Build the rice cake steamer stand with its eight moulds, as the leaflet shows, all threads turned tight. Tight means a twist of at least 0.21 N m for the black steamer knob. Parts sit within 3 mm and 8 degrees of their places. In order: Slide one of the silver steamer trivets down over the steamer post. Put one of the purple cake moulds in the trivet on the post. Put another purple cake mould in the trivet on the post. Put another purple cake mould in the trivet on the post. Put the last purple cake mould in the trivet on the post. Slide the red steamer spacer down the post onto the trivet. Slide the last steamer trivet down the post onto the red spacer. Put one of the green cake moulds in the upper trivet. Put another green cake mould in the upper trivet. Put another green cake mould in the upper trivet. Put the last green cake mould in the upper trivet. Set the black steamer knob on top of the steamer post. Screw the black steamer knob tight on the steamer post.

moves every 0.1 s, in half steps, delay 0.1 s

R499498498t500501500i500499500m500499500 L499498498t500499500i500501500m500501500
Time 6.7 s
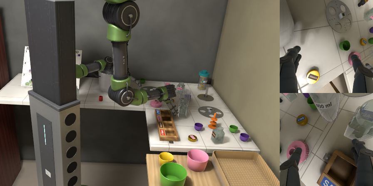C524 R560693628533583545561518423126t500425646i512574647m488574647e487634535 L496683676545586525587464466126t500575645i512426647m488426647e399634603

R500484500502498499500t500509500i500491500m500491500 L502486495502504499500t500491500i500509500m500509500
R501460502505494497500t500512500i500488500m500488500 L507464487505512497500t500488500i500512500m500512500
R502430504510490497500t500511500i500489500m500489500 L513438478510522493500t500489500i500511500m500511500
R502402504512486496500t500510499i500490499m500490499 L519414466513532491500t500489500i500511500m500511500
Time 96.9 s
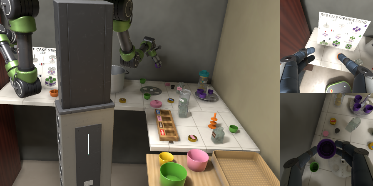C524 R546657738552584517533498406041t500471645i512529646m488529646e493619632 L332618628487565575599500517060t500539645i512462647m488462646e374634538

R495498496
hold
hold
hold
hold
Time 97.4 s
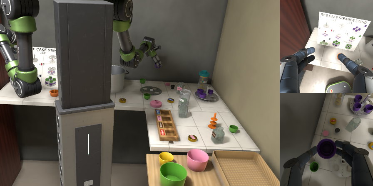C524 R546657738552584517533498406041t500471645i512529646m488529646e493619632 L332618628487565575599500517060t500539645i512462647m488462646e374634538

B500500499
B504498493
B511495481
B519491466
B525487452
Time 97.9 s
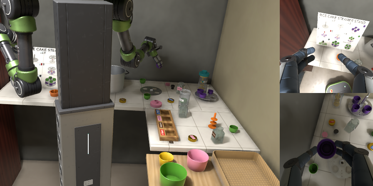C524 R552656736552584515530498405041t500471645i512529646m488529646e497619633 L335617634490564576599500514060t500539645i512462647m488462646e373634546

B531483441
B536480433
B539479427
B540478423
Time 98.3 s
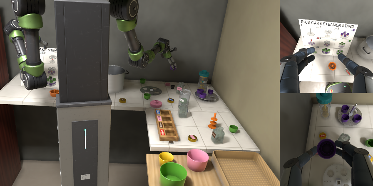C524 R586657729554584505513498401041t500471645i512529646m488529646e514619636 L353618666503565576600500496060t500539645i512462647m488462646e376634573

B540478422
B538478425
B535480431
B531483440
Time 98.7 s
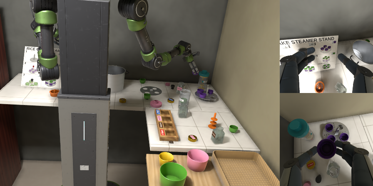C524 R625657709554584493491498400041t500471645i512529646m488529646e534619634 L384618699520565574597500474060t500539645i512462647m488462646e386634603

B527486450
B520490462
B512494476
hold
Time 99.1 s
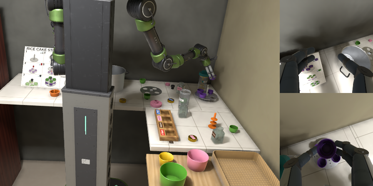C524 R647658694552584486478498403041t500471645i512529646m488529646e544620632 L407618716529565570592500461060t500539645i512462647m488462646e394634618

hold
hold
hold
hold
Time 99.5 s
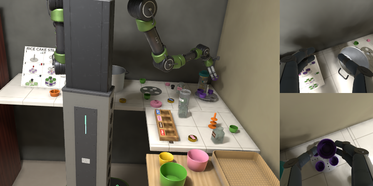C524 R647656692553584486477498403041t500471645i512529646m488529646e545619632 L407617716530564570592500461060t500539645i512462647m488462646e394634618

hold
hold
hold
hold
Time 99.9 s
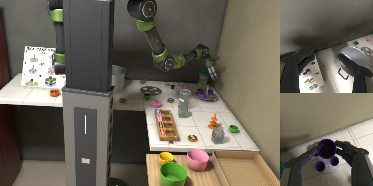C524 R648657693552584486477498403041t500471645i512529646m488529646e545619632 L408618717530565570592500461060t500539645i512462647m488462646e394634618

R497498494
R499512490500502500500
R503532486500504500500
R506548480500506500500
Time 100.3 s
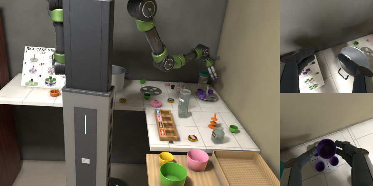C524 R647658692552584486476498403041t500471645i512529646m488529646e545619632 L408618716530565570592500461060t500539645i512462647m488462646e394634618

R506554476500506498500
R504550478
R501540484502504498500
R499526490
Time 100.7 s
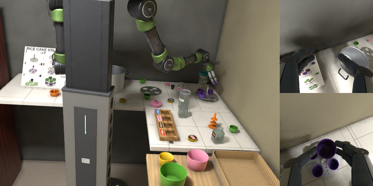C524 R649666689552584484474498404041t500471645i512529646m488529646e544620630 L408618717530565570592500461060t500539645i512462647m488462646e394634618

hold
R496504498500500500500
hold
hold
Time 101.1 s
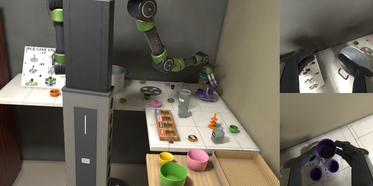C524 R649669688552584484473499404041t500471645i512529646m488529646e544620630 L408618717530565570592500461060t500539645i512462647m488462646e394634618

R498496498
R500510498
R502536500500500502500
R502566502502500504500
R504588504501500506500
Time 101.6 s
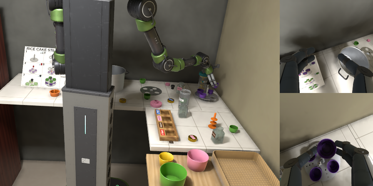C524 R649672688552584484473498404041t500471645i512529646m488529646e545620631 L408618716530565570592500461060t500539645i512462647m488462646e394634618

R502590504
R500580502
R498558498
R498532498
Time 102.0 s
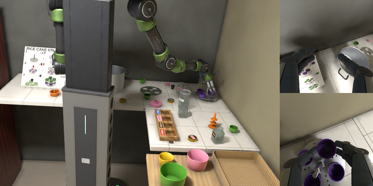C524 R650686689550585484473498404041t500471645i512529646m488529646e548617633 L408618717530565570592500461060t500539645i512462647m488462646e394634618

hold
hold
hold
hold
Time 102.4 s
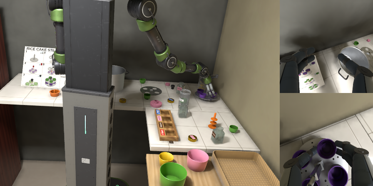C524 R650689689550585484473498404041t500471645i512529646m488529646e549617633 L408618717530565570592500461060t500539645i512462647m488462646e394634618

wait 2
R498500500
R498504500
R498508500
R498510498
R496510498
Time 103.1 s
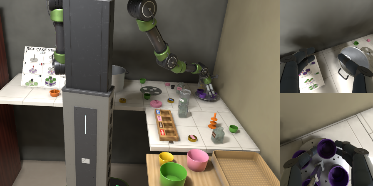C524 R650690689550585484473498404041t500471645i512529646m488529646e550616634 L408618717530565570592500461060t500539645i512462647m488462646e394634618

R496510498
hold
hold
hold
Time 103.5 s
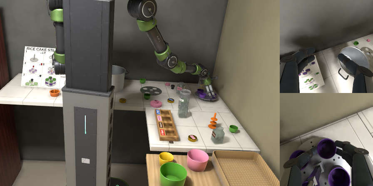C524 R649692689550585484473498404041t500471645i512529646m488529646e550616634 L408618717530565570592500461060t500539645i512462647m488462646e394634618

hold
Rt500505499i500496499m500496499
Rt500499500i500499500m500499500
Rt500498500i500502500m500502500
R498496498t500497500i500503500m500503500
R498484498t500497500i500504500m500504500
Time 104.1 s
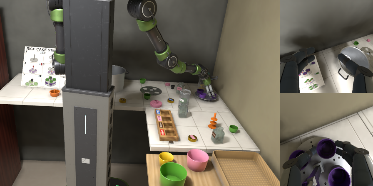C524 R649692689550585484473498404046t500468645i512531646m488531646e550616634 L408618717530565570592500461060t500539645i512462647m488462646e394634618

R498468498t500497500i500504500m500504500
R498448498
R498432498t500498500
R498422498m500502500
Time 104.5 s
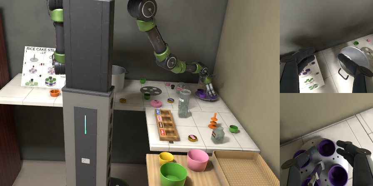C524 R650686689550585485473498404052t500465645i512534646m488534646e548617633 L408618717530565570592500461060t500539645i512462647m488462646e394634618

R496424498t500498500
R496444498
Rt500499501
hold
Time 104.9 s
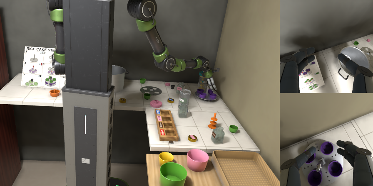C524 R649677689550585485473498404054t500464645i512535646m488535646e546619631 L408618716530565570592500461060t500539645i512462647m488462646e394634618

hold
hold
R484476501500488498500t500504500i500496500m500496500
R470450503499476494500t500505500
R451420506499462490500t500505500i500495501m500495501
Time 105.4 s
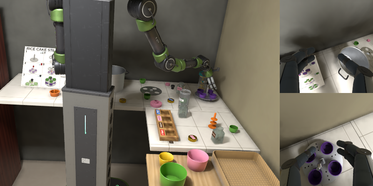C524 R649675689550585486475498403052t500465646i512533646m488534646e544620630 L408618717530565570592500461060t500539645i512462647m488462646e394634618

R437398506499452486500t500505500i500495500m500496500
R425378507500442482500t500501500i500500501m500499500
R415362508500432480500t500505499i500497499m500497499
R407352510502426480500t500502500i500498500m500497500
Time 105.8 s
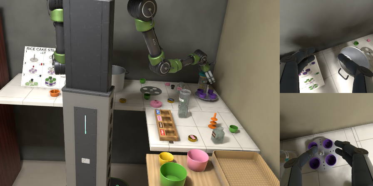C524 R639659691559581500501499400043t500470646i512530647m488530646e535626624 L408618716530565570592500461060t500539645i512462647m488462646e394634618

R399352509504422480500t500504499i500497499
R381368507508422481500t500499500i500499500
R361390502508422483500t500499500
R342424496507428487500
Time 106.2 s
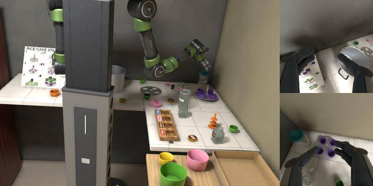C524 R623637693562574527541498409038t500472645i512527646m488527646e528629618 L408618717530565570592500461060t500539645i512462647m488462646e394634618

R328454491507432491500
R320478488507436493500
R319490486509438495500
R319494486509440495500
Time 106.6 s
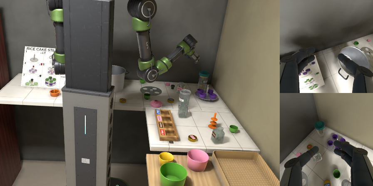C524 R596629693552569551571498430039t500471645i512527646m488527646e515633609 L408618717530565570592500461060t500539645i512462647m488462646e394634618

R319498486506440497500
R319506484504440498500
R321516480502440500500
R325530476498442504500
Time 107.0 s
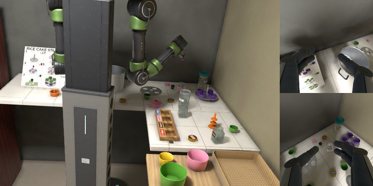C524 R568629691535565567590497456039t500471645i512527646m488527646e502634600 L408618717530565570592500461060t500539645i512462647m488462646e394634618

R328544472491444505500
R330552469488446505500
R332558467486446503500
R332560465486446503500
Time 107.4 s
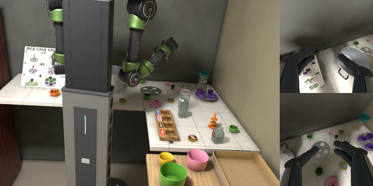C524 R540635687513568572599497485039t500471645i512527646m488527646e492632590 L408618717530565570592500461060t500539645i512462647m488462646e394634618

R335562463486446503500
R335562457486444501500
R338564451486442499500
R340566443484440499500
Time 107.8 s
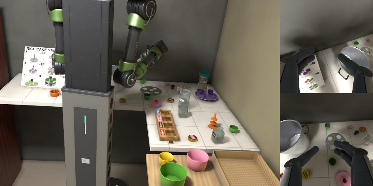C524 R513645682492574567599497514039t500471645i512527646m488527646e489629578 L407618717530565570592500461060t500539645i512462647m488462646e394634618

R343568438484440497500
R345568434486438497500
R345568434486438495500
R345568434488438495500
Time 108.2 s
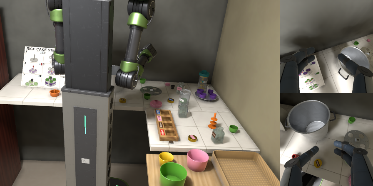C524 R488655672474579556589497546039t500471645i512527646m488527646e496627567 L407618717530565570592500461060t500539645i512462647m488462646e394634618

R347568434489438493500
R351566434489440493500
R359564439489442491500
R376562447491450493500
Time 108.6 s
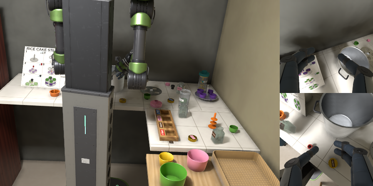C524 R464666662461583540569498572039t500471645i512527646m488527646e511628569 L408618716530565570592500461060t500539645i512462647m488462646e394634618

R399560457495460493500
R432560472496474496500
R461556482
R485540493498494500500
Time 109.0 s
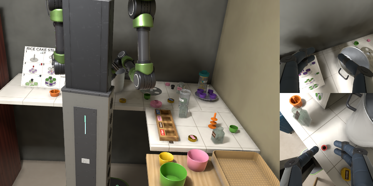C524 R448675656457586528552498585039t500471645i512527646m488527646e516629576 L408618717530565570592500461060t500539645i512462647m488462646e394634618

hold
hold
R500502498
hold
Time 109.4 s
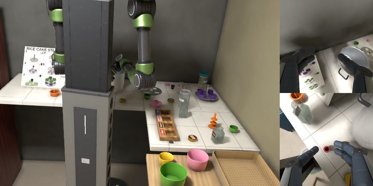C524 R447679655457586527551499586039t500471645i512527646m488527646e516630577 L408618717530565570592500461060t500539645i512462647m488462646e394634618

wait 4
R502500498
hold
hold
hold
R501524494
R503548492502500500500
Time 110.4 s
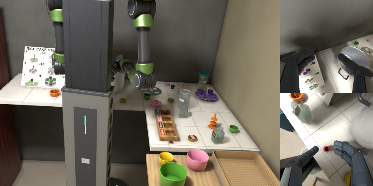C524 R447680655457586527551499586039t500471645i512527646m488527646e516630576 L407618717530565570592500461060t500539645i512462647m488462646e394634618

R503572490
R503582492
R503578494
R502564496
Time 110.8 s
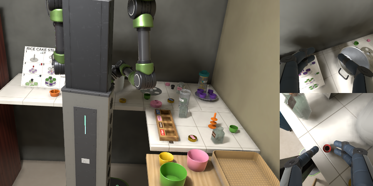C524 R448692654457586528551498586039t500471645i512527646m488527646e516630576 L408618716530565570592500461060t500539645i512462647m488462646e394634618

R500540498
R500520498
hold
hold
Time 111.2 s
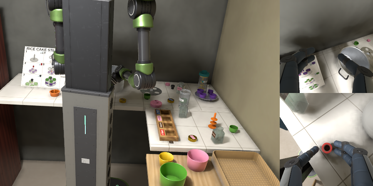C524 R448697654457586528551498586039t500471645i512527646m488527646e516630577 L407618717530565570592500461060t500539645i512462647m488462646e394634618

hold
Rt500504500i500496500m500496500
Rt500512500i500489500m500488500
Ri500489500m500489500
Rt500503500i500498500m500498500
Rt500501500i500499500m500498500
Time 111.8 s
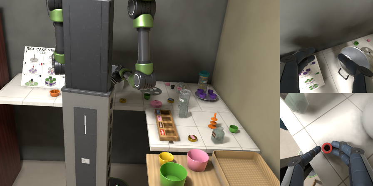C524 R448697654457586528551498586021t500480646i512519647m488518647e516630577 L408618717530565570592500461060t500539645i512462647m488462646e394634618

R498500498t500503499i500498499m500498499
Rt500507498i500494499m500494499
Rt500509497i500492498m500493498
Ri500493498m500493498
